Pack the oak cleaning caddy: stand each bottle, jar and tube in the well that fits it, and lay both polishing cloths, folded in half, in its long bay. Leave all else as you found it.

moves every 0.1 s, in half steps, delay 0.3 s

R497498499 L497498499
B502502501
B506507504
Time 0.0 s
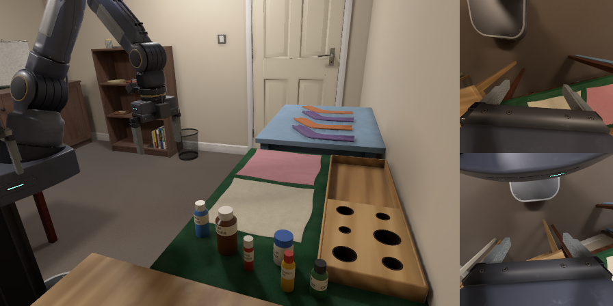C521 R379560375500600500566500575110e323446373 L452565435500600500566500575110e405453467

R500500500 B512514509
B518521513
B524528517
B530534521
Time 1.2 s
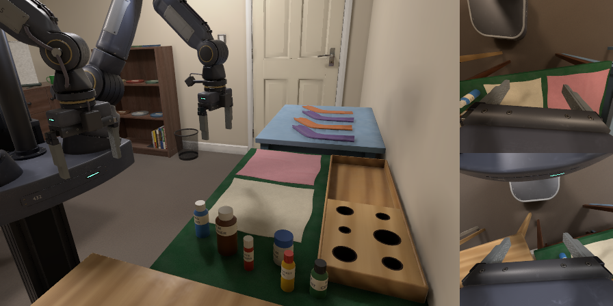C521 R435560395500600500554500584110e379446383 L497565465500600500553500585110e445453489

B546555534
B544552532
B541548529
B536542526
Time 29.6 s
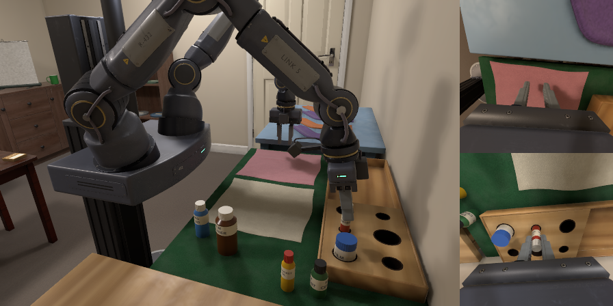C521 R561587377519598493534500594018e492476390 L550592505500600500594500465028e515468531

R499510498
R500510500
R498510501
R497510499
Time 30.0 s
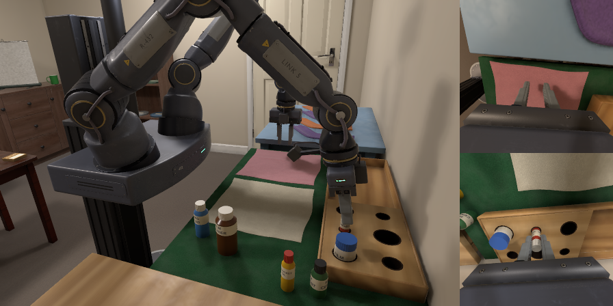C521 R561590377519598493534500594018e493478390 L550592505500600500594500465028e515468531

R497510499
hold
R497500499
hold
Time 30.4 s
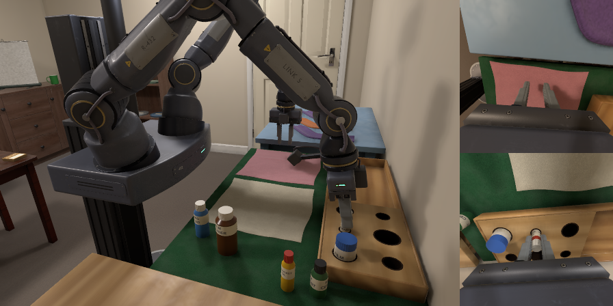C521 R561591377519598493534500594018e494479390 L550592505500600500594500465028e515468531

hold
hold
hold
hold
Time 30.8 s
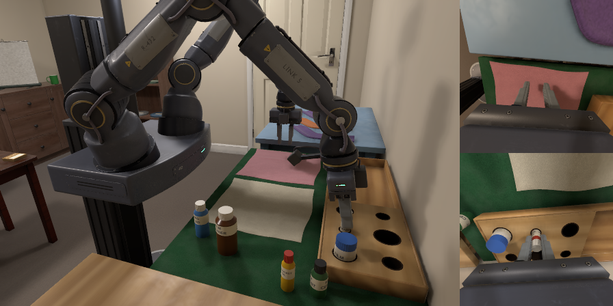C521 R561591377519598493535500594018e494479390 L550592505500600500594500465028e515468531

R497490499
R497480499
R497472499
R497470499
R499472498
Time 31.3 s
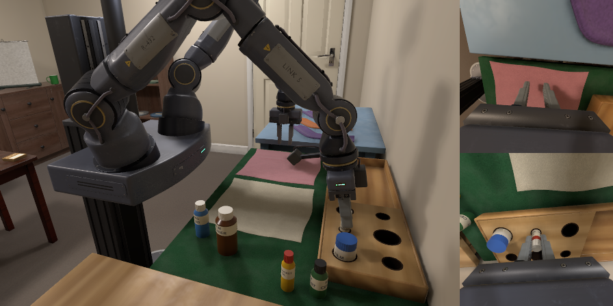C521 R561590377519598493535500594018e493478390 L550592505500600500594500465028e515468531

R499478498
R500486500
R498490501
hold
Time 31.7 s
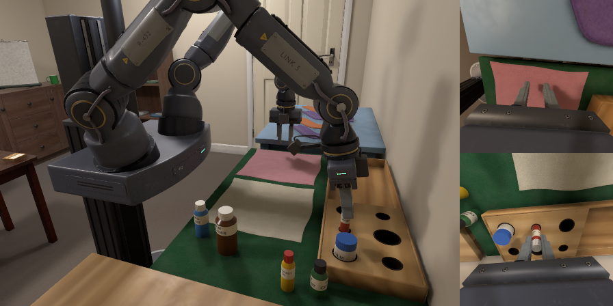C521 R561585377519598493535500594018e491475390 L550592505500600500594500465028e515468531

hold
hold
R499502498
R500504500
R500506500
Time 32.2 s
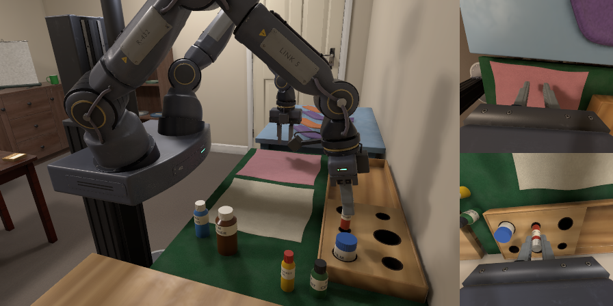C521 R561583377519598493535500594018e490474390 L550592505500600500594500465028e515468531

R500508500
R499510498
R499510498
R497510499
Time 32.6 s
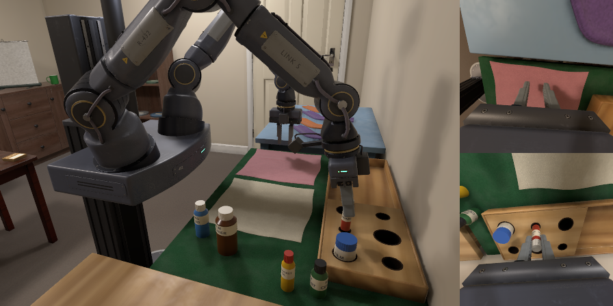C521 R561585377519598493535500594018e491475390 L550592505500600500594500465028e515468531

R497510499
R497510499
R497510499
R497510499
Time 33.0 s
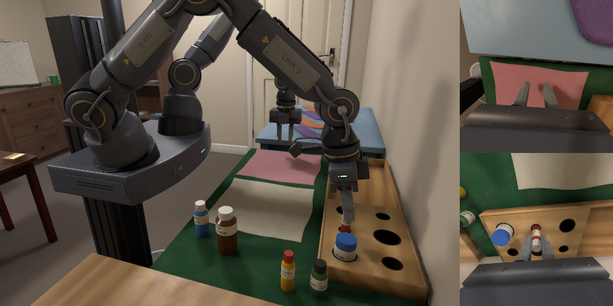C521 R561587377519598493534500594018e492477390 L550592505500600500594500465028e515468531

R497510499
R499510498
R500508500
R498508501
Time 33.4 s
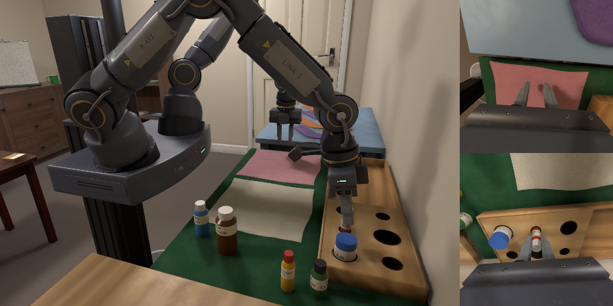C521 R561590377519598493534500594018e493478390 L550592505500600500594500465028e515468531

R498510501
R497508499
R499498498
hold
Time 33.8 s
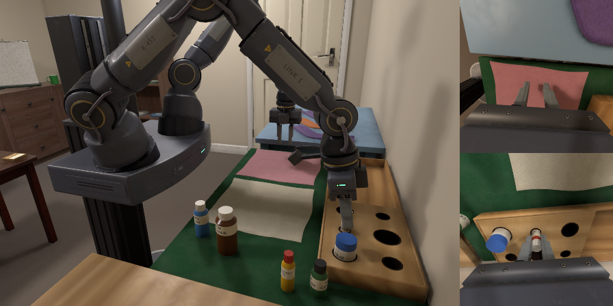C521 R561591377519598493535500594018e494479390 L550592505500600500594500465028e515468531

hold
hold
hold
hold
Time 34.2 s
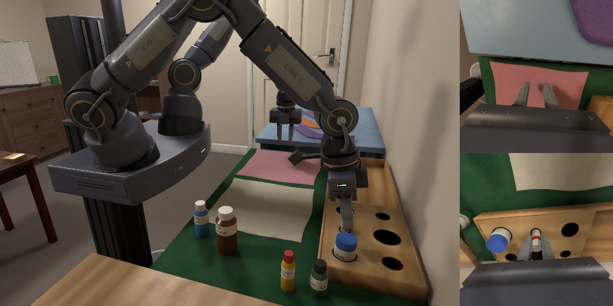C521 R561591377519598493535500594018e494479390 L550592505500600500594500465028e515468531

R497490499
R497480499
R497472499
R497472499
R497472499
R497478499
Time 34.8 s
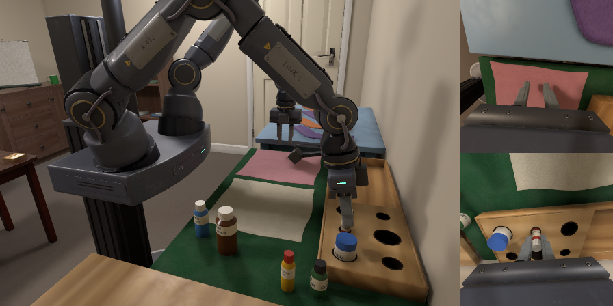C521 R561589377519598493534500594018e493477390 L550592505500600500594500465028e515468531

R498486501
R498492501
hold
hold
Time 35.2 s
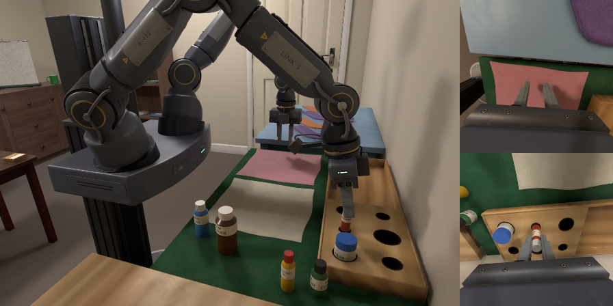C521 R561584377519598493535500594018e491475390 L550592505500600500594500465028e515468531

hold
R499500498
R499502498
R497504499
R497506499
R497508499
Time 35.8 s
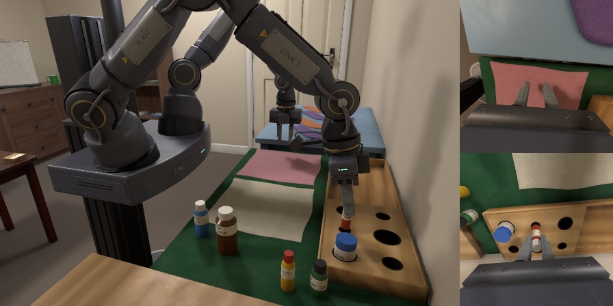C521 R561584377519598493535500594018e491475390 L550592505500600500594500465028e515468531

R499510498
R499508498
R497508499
R497508499
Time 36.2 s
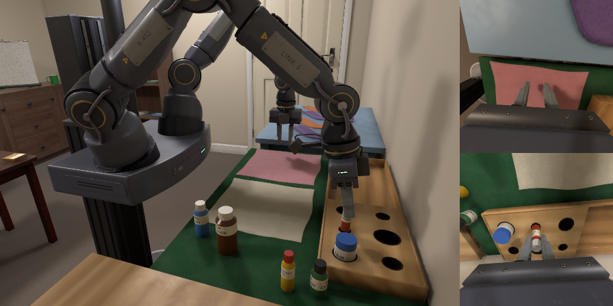C521 R561585377519598493534500594018e492476390 L550592505500600500594500465028e515468531

R497510499
R497510499
R497510499
R497508499
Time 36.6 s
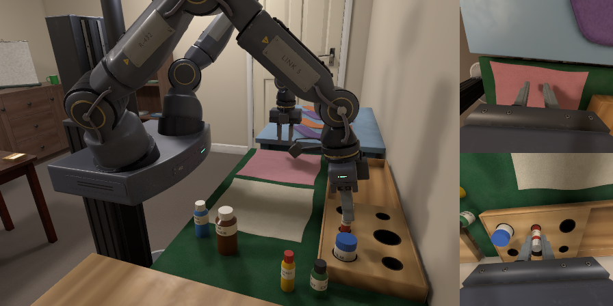C521 R561587377519598493535500594018e492477390 L550592505500600500594500465028e515468531

R499508498
R500508500
R498508501
R498506501
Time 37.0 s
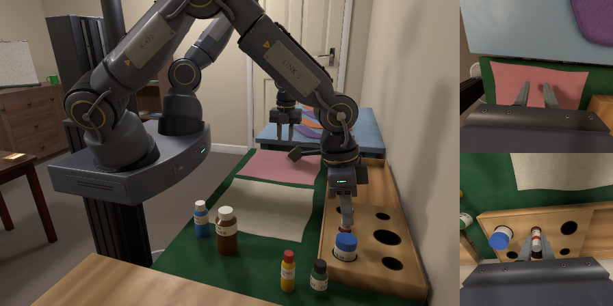C521 R561590377519598493534500594018e493478390 L550592505500600500594500465028e515468531

hold
hold
R497500499500500500531
hold
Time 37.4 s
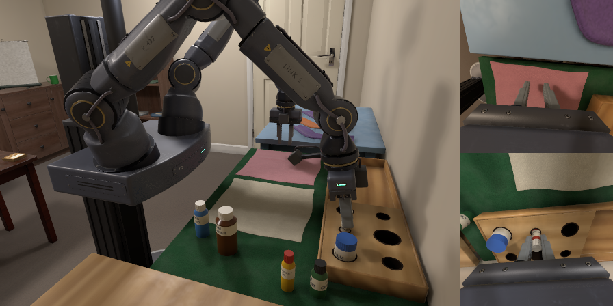C521 R561591377519598493535500594018e494479390 L550592505500600500594500465028e515468531

hold
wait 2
R499498498
R499496498
R497484499
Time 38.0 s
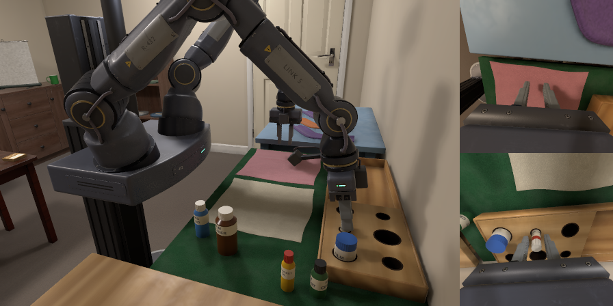C521 R561591377519598493535500594046e494479390 L550592505500600500594500465028e515468531

R496466498
R490442492
R479430483
R454444464
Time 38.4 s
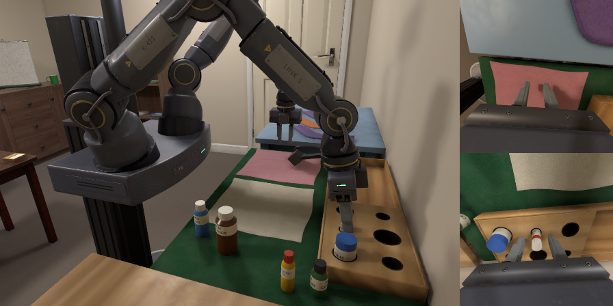C521 R561590377519598493535500594049e493477390 L550592505500600500594500465028e515468531

R431470445
R420490436
R417496435
R417500435
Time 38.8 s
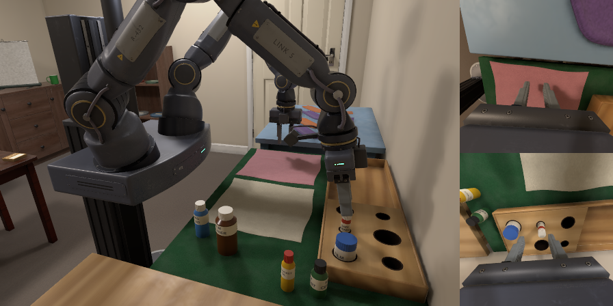C521 R554578371519598493534500594049e483468386 L550592505500600500594500465028e515468531

R419502434499500498500
R424504438
R429506445
R450512462
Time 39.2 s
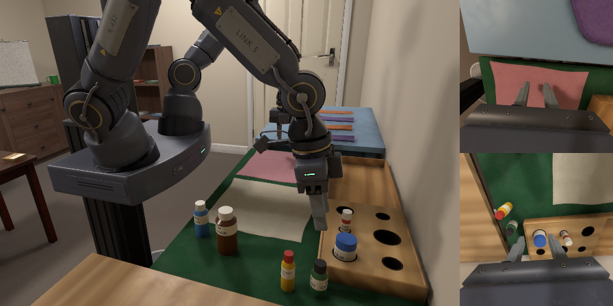C521 R538578358519598493534500594049e472463377 L550592505500600500594500465028e515468531

R472514480
R487512492
hold
hold
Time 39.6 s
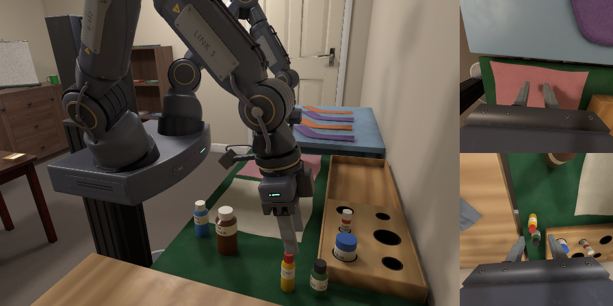C521 R526580348520598493534500594049e467463371 L550592505500600500594500465028e515468531

hold
R497510499
R494526499
R493544500501500502500
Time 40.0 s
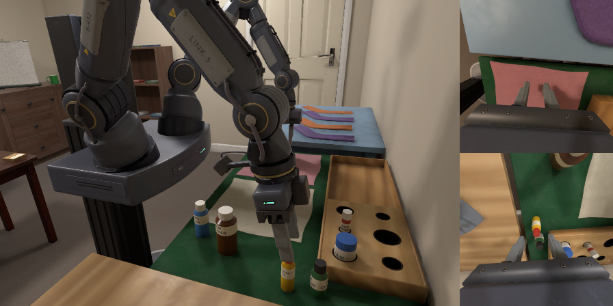C521 R525581347520598493535500594049e467463371 L550592505500600500594500465028e515468531

R496552501
R498546501
R498530501
R498514501
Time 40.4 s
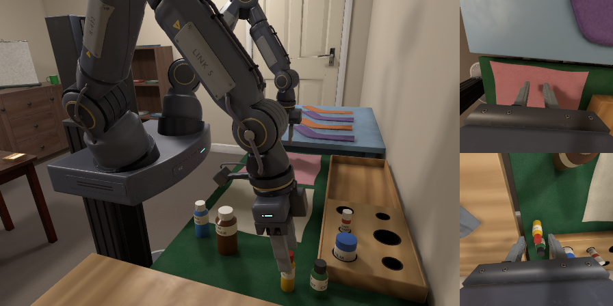C521 R524589347519598493534500594049e471467369 L550592505500600500594500465028e515468531

R498506501
hold
hold
hold
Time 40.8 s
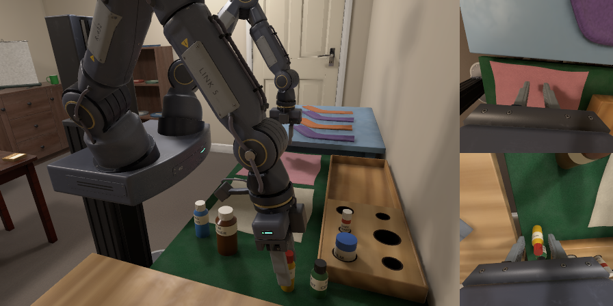C521 R524593347519598493535500594049e474470368 L550592505500600500594500465028e515468531

R498498501500500500467
hold
hold
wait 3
R500490500
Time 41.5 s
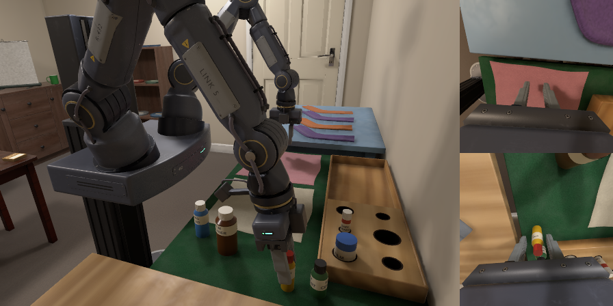C521 R524593347519598493535500594026e474470368 L550592505500600500594500465028e515468531

R500474500500500500493
R506450505
R516426513
R536416524
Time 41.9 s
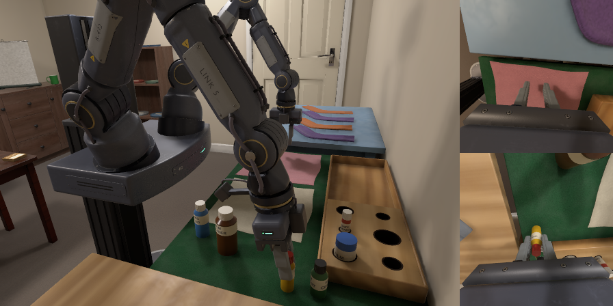C521 R524592347519598493535500594022e473469369 L550592505500600500594500465028e515468531

R555420538
R571440548
R583458555
R588474559
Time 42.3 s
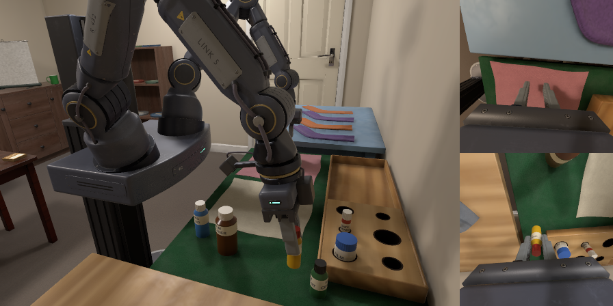C521 R530578351519598493535500594022e469462375 L550592505500600500594500465028e515468531

R589486560501500497500
R592492561
R591498559
R589500560
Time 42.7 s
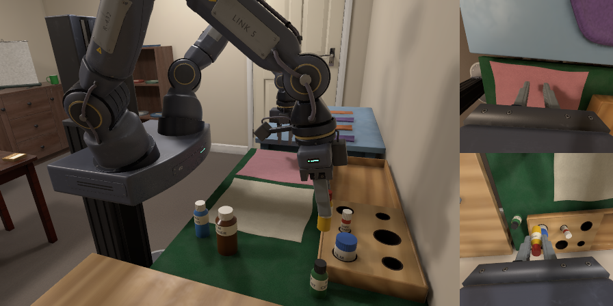C521 R547570362519598493535500594022e477464383 L550592505500600500594500465028e515468531

R586506560
R583512555
R578520551
R568532543
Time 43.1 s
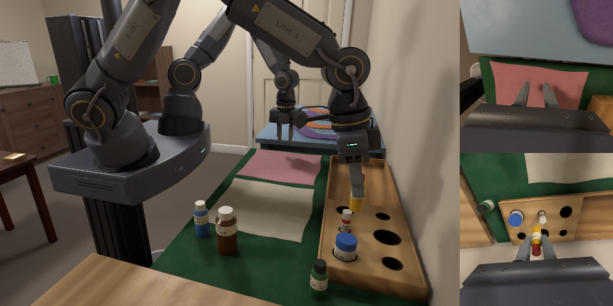C521 R566570375519598493535500594022e489473390 L550592505500600500594500465028e515468531

R555544538
R538548527
R520542515
R507528503
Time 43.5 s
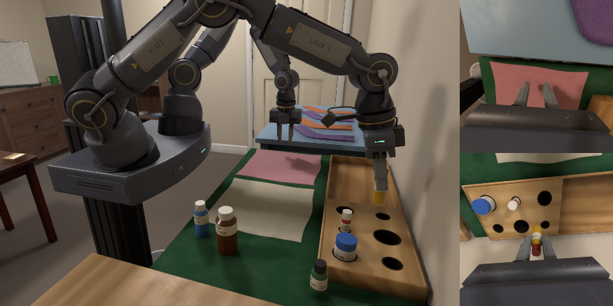C521 R582575385519598493535500594022e500486396 L550592505500600500594500465028e515468531

R499514498
hold
hold
hold
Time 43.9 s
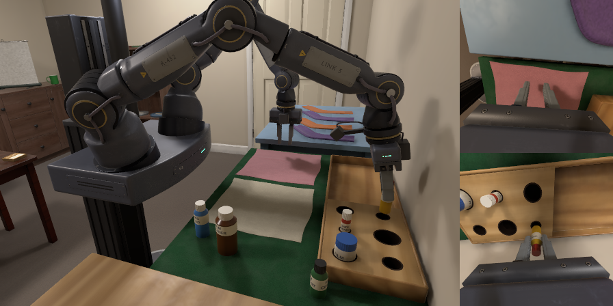C521 R586583388520598493535500594022e503492398 L550592505500600500594500465028e515468531

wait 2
R496502501
R493506500
R493508500
R496508498
R497510499
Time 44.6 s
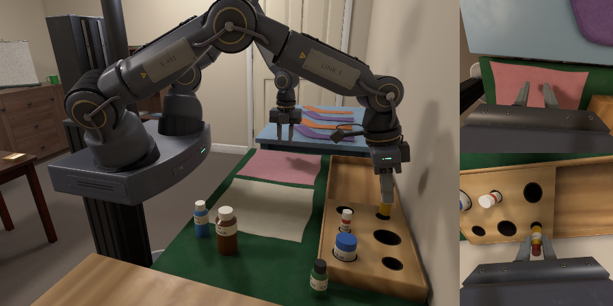C521 R586584388520598493535500594022e503492398 L550592505500600500594500465028e515468531

R497510499
R497510499
R499508498
R499508498
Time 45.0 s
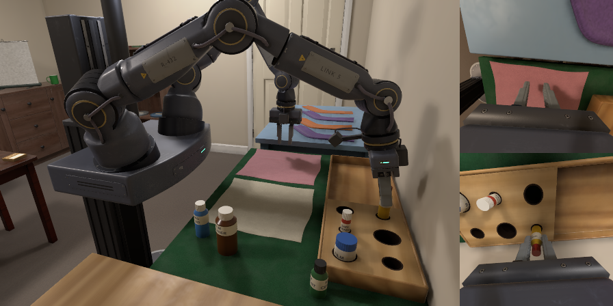C521 R585586388520598493535500594022e504493398 L550592505500600500594500465028e515468531

R497508499
R497508499
R497508499
R497508499
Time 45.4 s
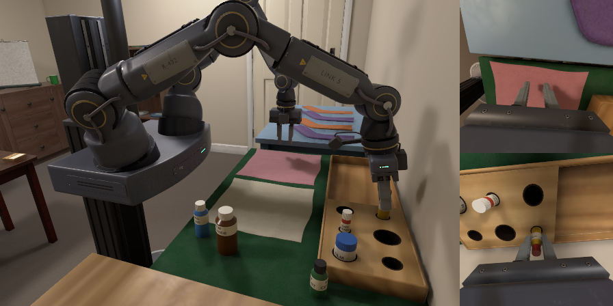C521 R585588388520598493535500594022e504494398 L550592505500600500594500465028e515468531

R497510499
R497510499
R497508499
R498504501
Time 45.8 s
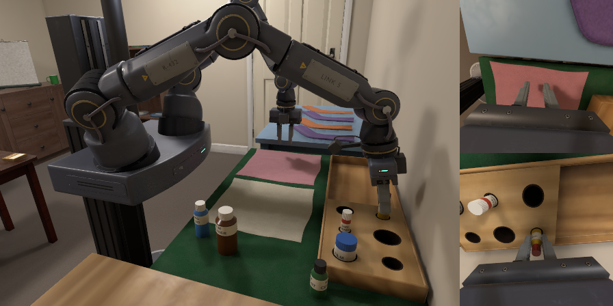C521 R585590388520598493535500594022e505495398 L550592505500600500594500465028e515468531

hold
hold
R497500499500500500532
hold
